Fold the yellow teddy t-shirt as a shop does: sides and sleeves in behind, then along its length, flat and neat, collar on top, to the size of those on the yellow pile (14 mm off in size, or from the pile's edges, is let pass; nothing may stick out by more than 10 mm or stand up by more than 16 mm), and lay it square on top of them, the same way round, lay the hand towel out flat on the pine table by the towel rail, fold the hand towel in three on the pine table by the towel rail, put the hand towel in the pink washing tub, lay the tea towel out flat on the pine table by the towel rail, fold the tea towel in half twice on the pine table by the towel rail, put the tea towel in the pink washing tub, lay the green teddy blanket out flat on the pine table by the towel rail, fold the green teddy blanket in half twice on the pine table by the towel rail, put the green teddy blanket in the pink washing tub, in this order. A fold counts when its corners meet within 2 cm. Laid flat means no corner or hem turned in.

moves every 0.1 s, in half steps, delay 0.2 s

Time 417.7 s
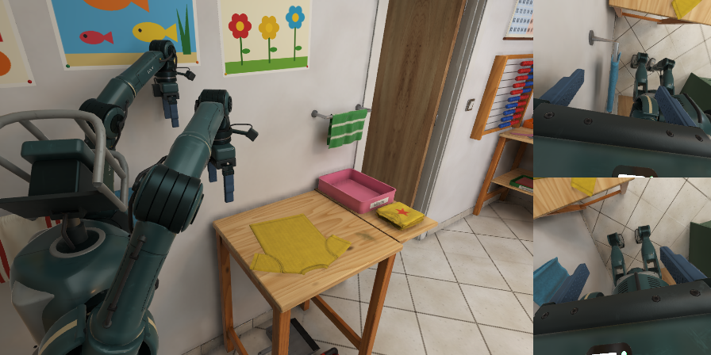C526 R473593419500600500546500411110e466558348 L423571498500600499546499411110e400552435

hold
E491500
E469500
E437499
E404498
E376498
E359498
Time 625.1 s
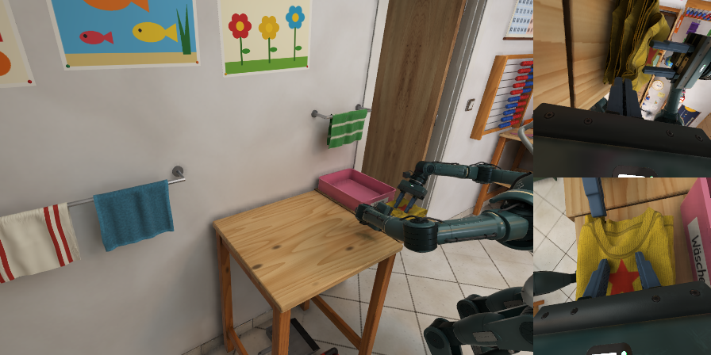C526 R653678539449578465443500582040e756646565 L641682521578544545538410522002e614633428

L499496502502500497500
L497492501504500493500
L497492501505500491500
L498492499505500491500e502514497
L498492499503500490500e502516497
L497492498502500492500e502512497
L498494499503500495500
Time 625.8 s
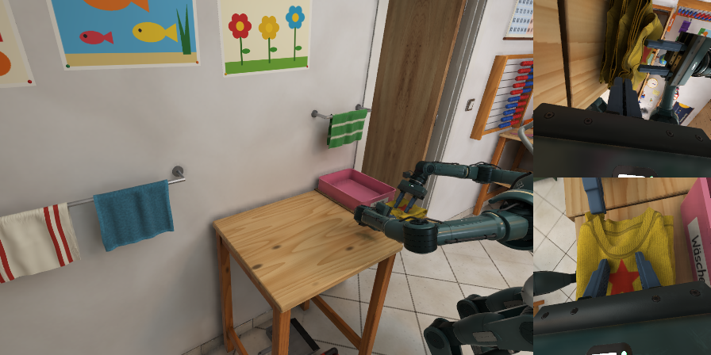C526 R653678539449578465443500582040e756646565 L641680521580538546533407519002e614634428

L500498500
hold
hold
hold
hold
L500502504
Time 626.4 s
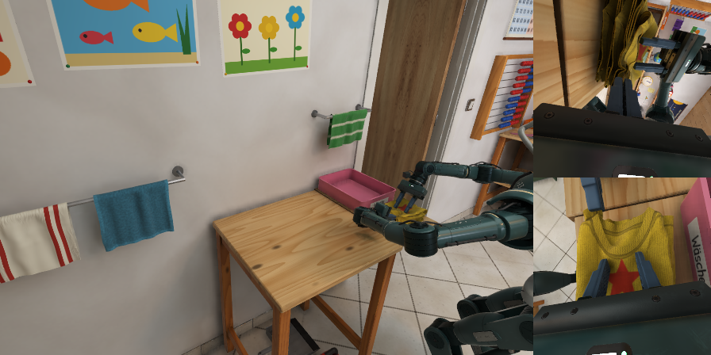C526 R653678539449578465443500582040e756646565 L641679521581534547529406517002e614636427

L498506508
L498508508
L498506508e500514507
L499506509e501518505
L500508507e501516505
L501508505
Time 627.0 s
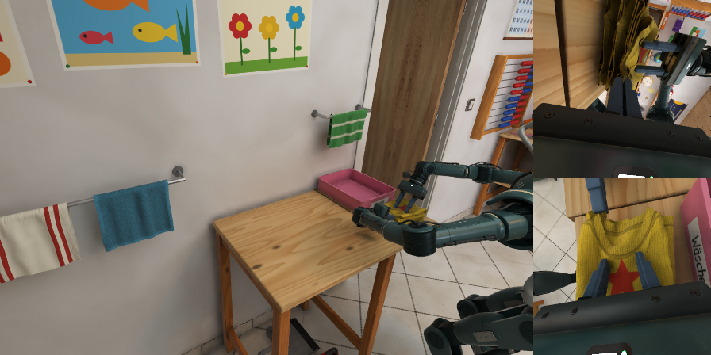C526 R653678539449578465443500582040e756646565 L640680523581534547529406517002e614637429

L501506505
L501504505
hold
hold
hold
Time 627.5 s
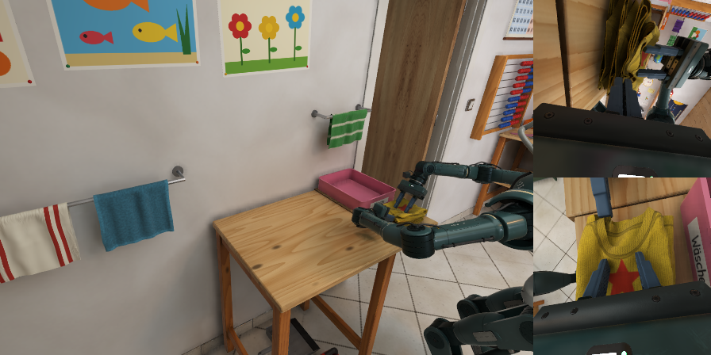C526 R653678539449578465443500582040e756646565 L641681524581534547529406517002e614640430

R496476491501500498490
R491448480501500498490
R482454464502502497490
R478480452503506495478
R475496445503508495500
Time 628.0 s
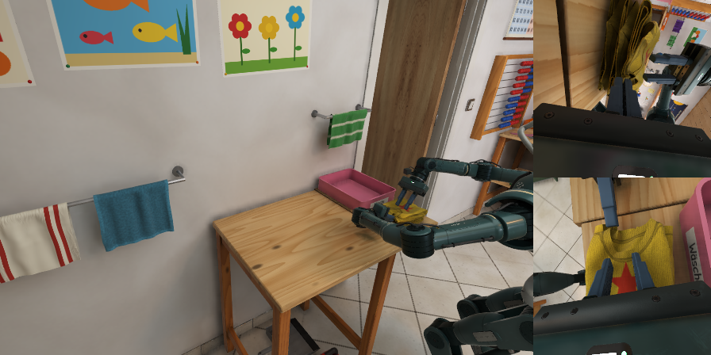C526 R652672536449579466444500583028e754643565 L641682524581534547529406517002e614640430

R475498448503506495500
R484512465
R493526484
R502524492
R504514489e503500502
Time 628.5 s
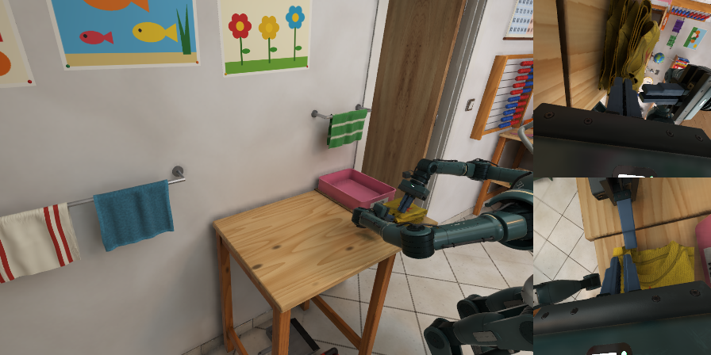C526 R647672524451582469447500585006e745640561 L641681524581534547529406517002e614640430

R506510487502500501497
R507510488
R507510488500500500507
R506508490
R504512493
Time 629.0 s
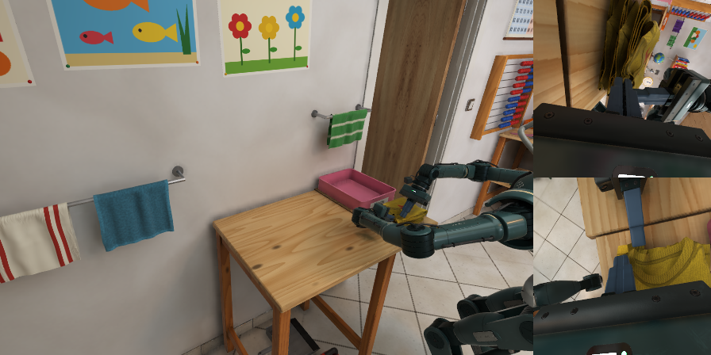C526 R648676521451582470447500585000e746641561 L641682524581534547529406517002e614640430

R502514497
R501510498
hold
hold
R500504500 L503502499
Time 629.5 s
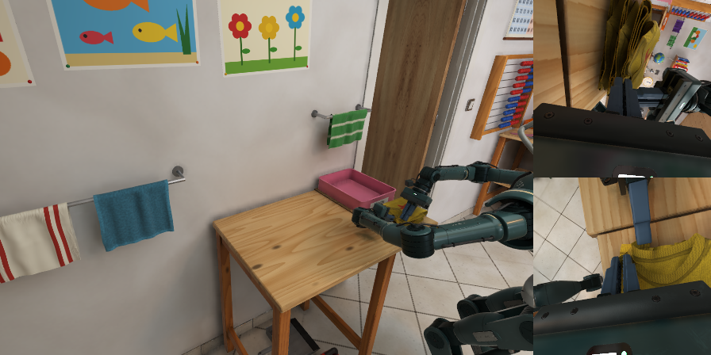C526 R649679520451582470447500585005e746643561 L641682524581534547529406517002e614640430

L504502500e502510497
R500504500 L504502500e503514495
R500506500 L507502500e502510497
hold
hold
L502500501
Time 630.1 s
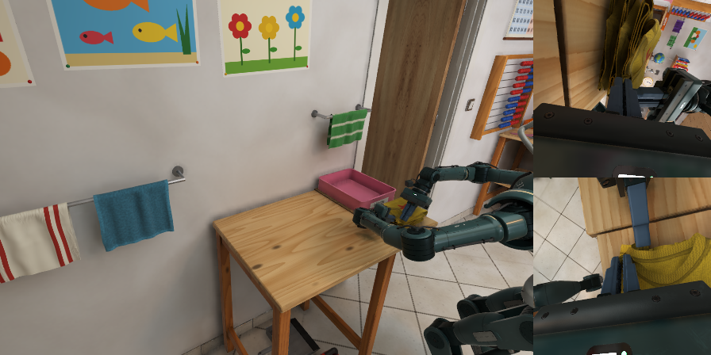C526 R649679520451582470447500585005e747643561 L642682524581534547530406517002e615641429

L502500501500500500510
L502500501500500500507
hold
R500504500
L498502499
L490500494
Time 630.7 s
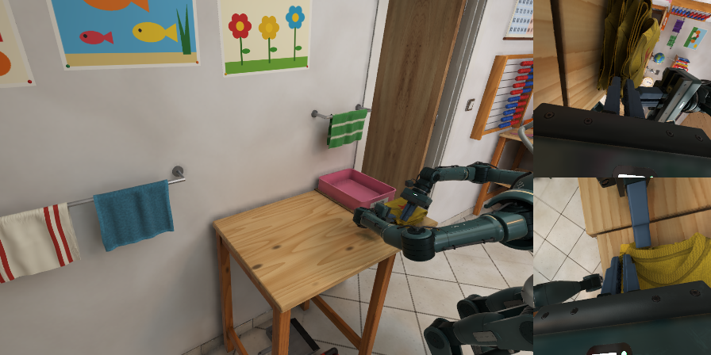C526 R649679520451582470447500585005e747643561 L642682524581534547530406517007e615641429

L478498489
L472494488
L472492488499500502500
L461478491492500514500
L454466495487500522500
